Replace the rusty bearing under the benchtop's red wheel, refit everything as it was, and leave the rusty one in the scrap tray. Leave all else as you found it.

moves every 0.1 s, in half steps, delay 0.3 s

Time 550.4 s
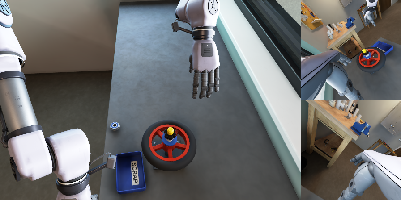C551 R466642270500600500504500400096t515488623i526605624m505606625r484606622l460602603e420545346 L540618367500600500496500600096t515512623i526395624m505394625r484394622l460398603e563536462

hold
B500497501
B500489505
B500478511
B500466517
B500457521
B501447525
B501440528
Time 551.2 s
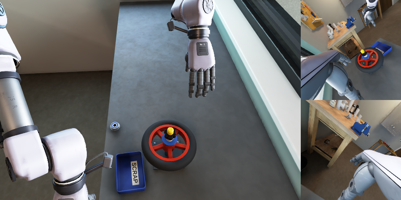C551 R462642271500600500507500400096t515488623i526605624m505606625r484606622l460602603e415545345 L534618370500600500493500600096t515512623i526395624m505394625r484394622l460398603e555536465

B501434532
B501431534
B502430534
B502430534
B502433532
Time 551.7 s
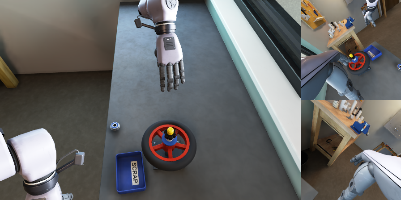C551 R447642271500600500517500401096t515488623i526605624m505606625r484606622l460602603e392545340 L508618377500600500483500599096t515512623i526395624m505394625r484394622l460398603e519536474

B501437531
B501441529
B500449525
B500457520
B500468515
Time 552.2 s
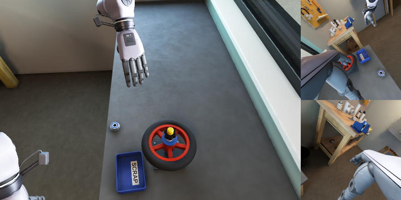C551 R432642270500600500527500404096t515488623i526605624m505606625r484606622l460602603e372545333 L481618381500600500473500596096t515512623i526395624m505394625r484394622l460398603e486536478

B500479510
B500490505
hold
hold
hold
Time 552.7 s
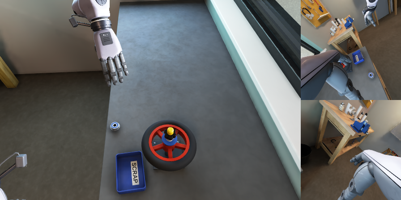C551 R423642268500600500533500406096t515488623i526605624m505606625r484606622l460602603e358545327 L466618382500600500467500594096t515512623i526395624m505394625r484394622l460398603e461536480

hold
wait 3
Lr501516501l501505502
Lr504544492l506528506
Lr505561465l512557490
Lr503547448l511557461
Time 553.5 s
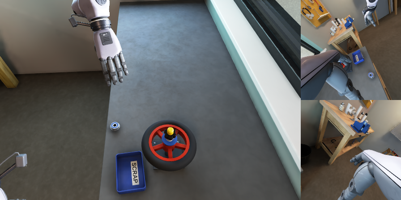C551 R423642268500600500533500406096t515488623i526605624m505606625r484606622l460602603e358545327 L466618383500600500467500594096t515512623i526395624m505394625r484394622l460398603e461536480

Lr501521458l506532454
Ll501507471
Lr500501494l499498489
Lt500499500i500501500m500501500r500499496l500499495
L509502492500496500500t500496501i500504501m500504500
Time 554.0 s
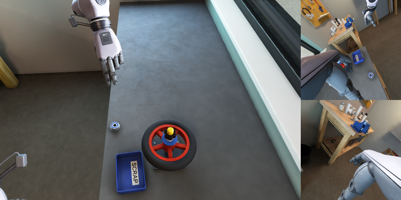C551 R423642268500600500533500406096t515488623i526605624m505606625r484606622l460602603e358545327 L466618383500600500467500594096t515512623i526395624m505394625r489461574l474464572e461536480

L519504481500492500500t500493501i499507501m500508500
L540506461500484500500t500491501i499509501m500510500
L560508445500474500500t500489500i499510500m500511500
L574512433500468500500t500489500i499510500m500511500
L577514428500466500500t500489500i499510500m500511500
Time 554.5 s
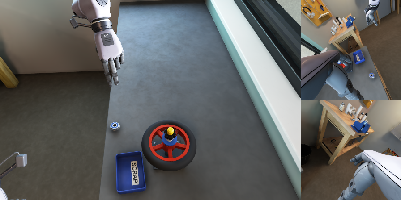C551 R423642268500600500533500406096t515488623i526605624m505606625r484606622l460602603e358545327 L468619380500600500463500593091t515507624i525401626m505400625r489460566l473462560e458542478

L578514424500466498500t500489500i499510500m500511500
L580512425500466498500t500489500i499510500m500511500
L580512425500466498500t500489500i499510500m500511500
L581512427500466498500t500497500i500501500m500502500
L580514425500466498500t501484497i499508498m500508498r500500498l500500498
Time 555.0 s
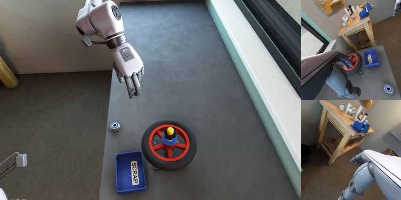C551 R423642268500600500533500406096t515488623i526605624m505606625r484606622l460602603e358545327 L485622364499600500441500581060t515491624i524416626m505416625r489460566l473462560e453562463

L580514425502464498500t500501500i500504500m500502500r500500499l500501500
L579514428502466498500t500499500m500502500r500500501
L574516433500468498500t500492499i500505499m500504499r500499500l500500501
L558516449500474498500t500500501i500499500m500500501r500500501
L537514467499484496500i500499500m500499501
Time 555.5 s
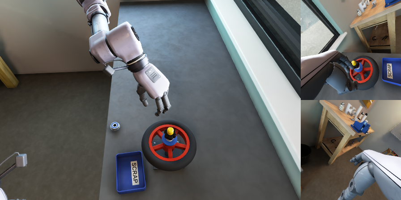C551 R423642268500600500533500406096t515488623i526605624m505606625r484606622l460602603e358545327 L506625345499600500420499560033t516476623i523427625m505428624r489460565l473462559e450577434

L518510487501492496500
L508506497
hold
hold
L500500500
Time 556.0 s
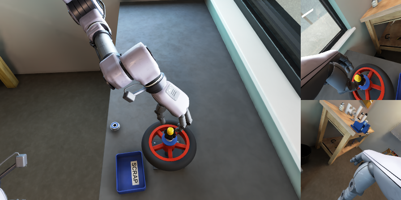C551 R423642268500600500533500406096t515488623i526605624m505606625r484606622l460602603e358545327 L519629333500600500410500543036t515479625i523427625m505427626r489460566l473462559e451578412

R500502500e500502500
R500510500e500510500 Le505508503
R500518500e500518500 L500498500e507516505
R500526500e500524500 Le509522507
R500530498e500530500 Le511526506
R500536500e500536500 Le514532508
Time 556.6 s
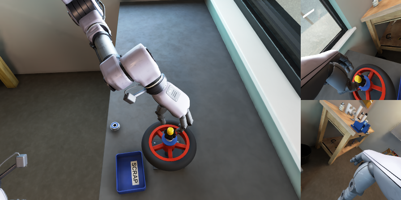C551 R423643268500600500533500406096t515488623i526605624m505606625r484606622l460602603e358546327 L519629333500600500410500543037t515479625i523427625m505427626r489460566l473462559e451579412

R500540500e500540500 Le514534508
R502542500e502540500 Le515534506
R502542500e500542500 Le515534506
R500538500e500538500 Le515530504
R500534500e500534500 L502500500e513526504
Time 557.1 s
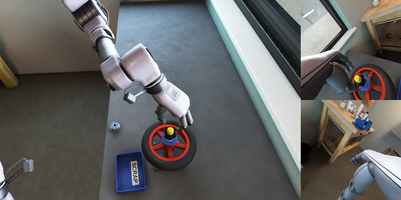C551 R423652268500600500533500406096t515488623i526605624m505606625r484606622l460602603e358557327 L519629333500600500410500543037t515479625i523427625m505427626r489460566l473462559e454588414

R500530500e500530500 Le511524502
R500524500e500524500 Le509520503
R500514500e502514498 L500500500
R500508500e500508500
R500502500
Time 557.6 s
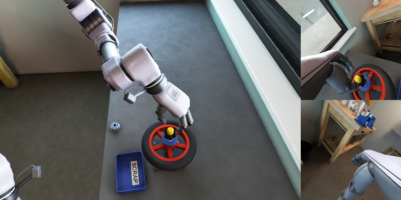C551 R423661268500600500533500406096t515488623i526605624m505606625r484606622l460602603e358564327 L519629333500600500410500543037t515479625i523427625m505427626r489460566l473462559e456594415

hold
hold
hold
L500508500
L500518498
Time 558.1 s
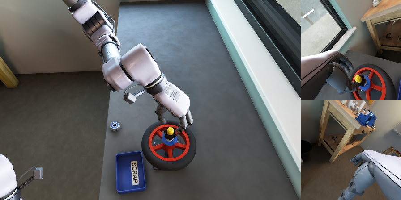C551 R423663268500600500533500406096t515488623i526605624m505606625r484606622l460602603e358566327 L519629333500600500410500543037t515479625i523427625m505427626r489460566l473462559e457596415

L500530498
L500538498t500497500i500501500m500502500
L500534500t500493500i500505500m500506500
L498526498t500490500i499508500m500509500
Lt500489500i499510500m500511500
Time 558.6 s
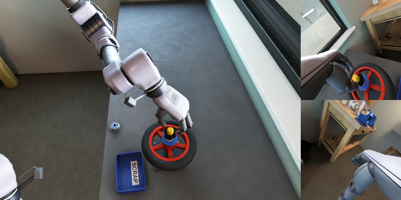C551 R423663268500600500533500406096t515488623i526605624m505606625r484606622l460602603e358566327 L519633333500600500410500543037t515479625i523427625m505427626r489460566l473462559e456596414

L500504500i499511500m500511500
Lt500497499i500505500m500506499
Lt500499499i500505500m500502500
Lt501482494i500506497m500507496r500500498l500500499
Lt503466486i499514494m500514493r500500497l500500497
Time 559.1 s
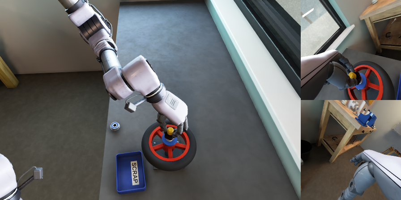C551 R423663268500600500533500406096t515488623i526605624m505606625r484606622l460602603e358566327 L518637333500600500410500543015t515470626i522439626m505440626r489460566l473462559e454597413

Lt506453475i498521490m500520488r500500497
Lt507454474i498522490m500521488r500500497l500500497
Lr500500497l500500498
Li498523489r500500497l500500498
Lr500500497l500500498
Lr500499497l500499498
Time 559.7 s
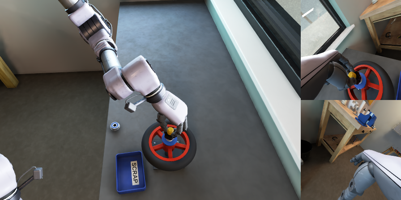C551 R423663268500600500533500406096t515488623i526605624m505606625r484606622l460602603e358566327 L518638333500600500410500543010t514467624i522440625m505442625r489460562l473462556e454597414

hold
L502498500t508456475r500499498l500499498
L502492500
L504486499
L504478499r500499499l500499499
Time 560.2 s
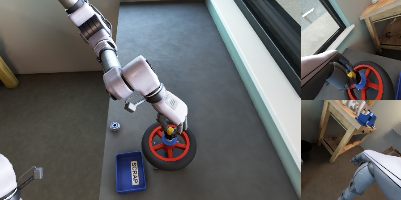C551 R423663268500600500533500406096t515488623i526605624m505606625r484606622l460602603e358566327 L518638333500600500410500543010t514467624i522440625m505442625r488459558l473461553e454597414

L504470499
L502474500
L498478498
L498486500
L500494500
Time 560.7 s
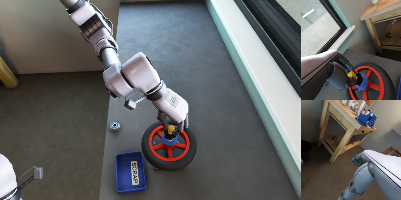C551 R424663268500600500533500406096t515488623i526605624m505606625r484606622l460602603e358566327 L519633333501600500410500543010t514466624i522440625m505442625r488458556l472460551e456596414

hold
hold
L499494504500498500500t508459477i498522490m500519489r500499499l500499499
L496492513500496500500t507465484i499518493m500516492
L490504534500488500500t505473489i499514495m500512494r500499499
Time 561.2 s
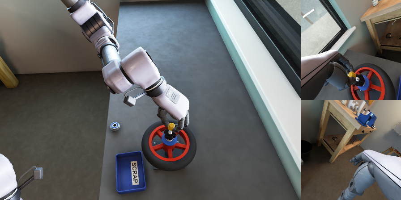C551 R423663268500600500533500406096t515488623i526605624m505606625r484606622l460602603e358566327 L519631333500600500410500543010t514466624i522440625m505442625r488458556l472460551e456596414

L482522558498480500500t503481493i499510496m500508496
L475538577498474500500t502486496i499508497m500506498
L473546588500472502500t501489497i499507497m500504498
L471550590500470502500t500491498i499506498
L470550595500470500500t500492498m500503499l500500501
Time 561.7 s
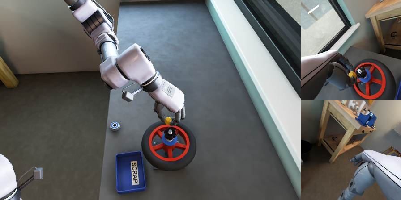C551 R423663268500600500533500406096t515488623i526605624m505606625r484606622l460602603e358566327 L516633341500600499406501534011t516467624i522439625m505441625r488457555l472459550e456596421

L470552595500470500500t500492498i500505499m500502499r500501501l500501501
L472552594500468500500t500493498i500504499r500501502l500501502
L471550590500468500500m500502499r500501503
L469550591500470500500t500494499r500501503l500501502
L469552591500470500500i500504499l500501502
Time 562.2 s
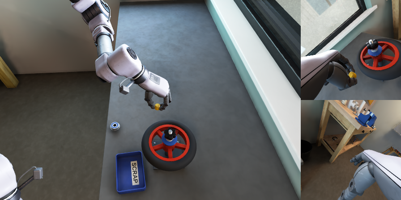C551 R423663269500600500533500406096t515488623i526605624m505606625r484606622l460602603e358566327 L508646365500600499400500508013t516468625i522439625m505441625r488457556l472460551e450596441

L471552592500470500500t500494499r500501502
L473558588500470500500
L473564582500472500500i500503499l500500501
L477576565500478500500r500500501
L483582545498486500500
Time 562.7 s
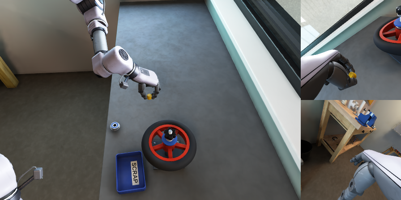C551 R423663268500600500533500406096t515488623i526605624m505606625r484606622l460602603e358566327 L501659388501600499402501480014t515469625i522439625m505441625r488459560l473461554e443593456

L492572524498492500500t501495498
L497552509t500496499m500501500
L502530500t500499500i500501500
L502518500t500500501i500499500m500499500
Lt500501500
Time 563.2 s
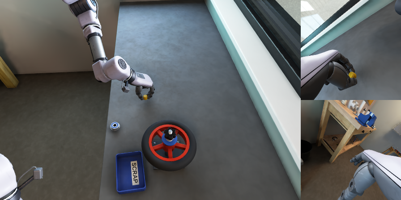C551 R423663269500600500533500406096t515488623i526605624m505606625r484606622l460602603e358566327 L496677401501600498406500466014t515469625i522439625m505441625r488459561l473461555e434595459

Li500499500m500499500
L496510501502500500500t501501500i500498500m500499500
Lt501503500i500497500m500497500
Lt501507500i501494500m500492500r500501501l500501501
Lt502511499i501491500m500489499r500501503l500501503
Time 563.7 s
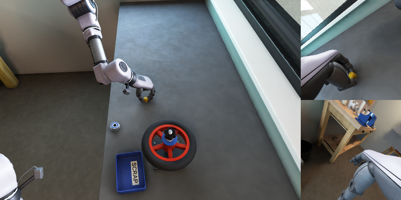C551 R424663269500600500533500406096t515488623i526605624m505606625r484606622l460602603e358566327 L497679401501600498406500467017t514470625i522437625m505439626r488459561l473461555e433596456

Lt502514500i501491500m500487500r500501504l500501504
Lt502514500m500489500
L496498501t501512500r500500502
L496480501t500509500i500496500m500495500l500500501
L501454496500502500500t499501500i500499500r500500501
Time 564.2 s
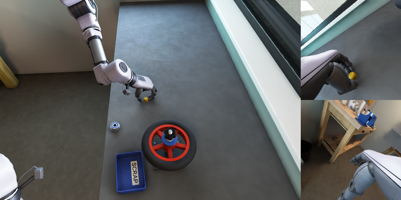C551 R424663268500600500533500406096t515488623i526605624m505606625r484606622l460602603e358566327 L497680401501600498406501467034t516477624i523429625m505427625r489460564l473462558e433596456

L510430486500508500500t499495501i500501500m500503501
L520428474500518500500t499501501i501494500m500498501
L531436456500530500500m500497500
L537450445502538502500
L538458439502540502500t500502500m500498500
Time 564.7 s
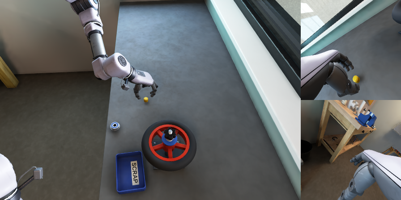C551 R423663268500600500533500406096t515488623i526605624m505606625r484606622l460602603e358566327 L498670399501600498405501470044t516483624i523426625m505423625r489460566l473462559e435594460

L538464439500540500500i500499500
L538466441500540500500
L540466438500540500500
L540466440500538500500
L537466441500538500500
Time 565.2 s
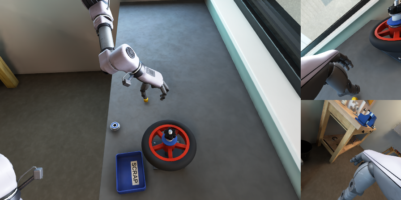C551 R423663268500600500533500406096t515488623i526605624m505606625r484606622l460602603e358566327 L507658385500600499400500503053t515487625i524419625m505419625r489460566l473462559e448588460

L538464441500540500500
L538466441500540500500
L539468443498538500500
L538466441498538500500
L540466440500540500500
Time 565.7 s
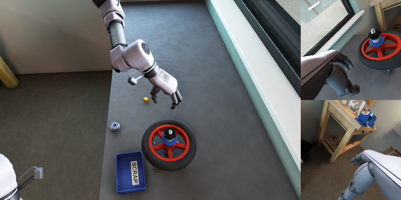C551 R423663268500600500533500406096t515488623i526605624m505606625r484606622l460602603e358566327 L517649369499600500407500538053t515487625i524419625m505419625r489460566l473462559e460584454

L538466439500540498500
L536466439500540498500
L530468436500540500500
L514472431500538500500
L490482431500530500500
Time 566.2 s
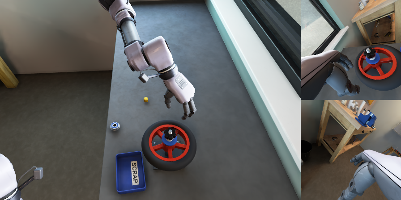C551 R423663268500600500533500406096t515488623i526605624m505606625r484606622l460602603e358566327 L528640352499600499429500570054t515487625i524419625m505419625r489460566l473462559e471581441

L463494437500518498500
L447508452500508500500
L447516462
L461522474t500496500i500504500m500504500
L480524487t500493500i499507500m500507500
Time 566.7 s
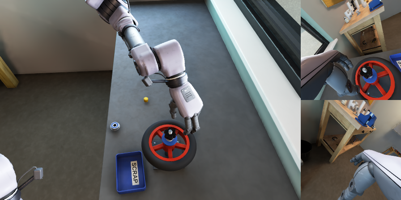C551 R424663268500600500533500406096t515488623i526605624m505606625r484606622l460602603e358566327 L525636337499600499446500584054t515487625i524419625m505419625r489460566l473462559e470585428

L493522497t500490500i499510500m500510500
L498512500t500489500i499510500m500511500
Lt500489500i499511500m500511500
L500500500i500502500m500502500
Lt502484496i499507498m500508497r500500499l500500499
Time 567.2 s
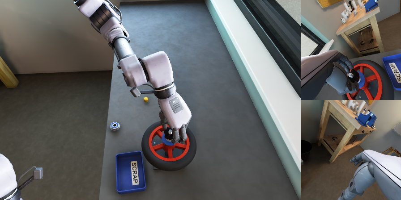C551 R423663268500600500533500406096t515488623i526605624m505606625r484606622l460602603e358566327 L518641333499600500446500584034t515478625i523429625m505428626r489460566l473462559e463592423

Lt504467487i499516495m500516492r500500497l500500497
Lt506456478i498524492m500523489
L500500500500488498500r500500497
L500500500500466500500t506456478i498526491m500525489r500500497l500500498
L500500500500440500500l500500498
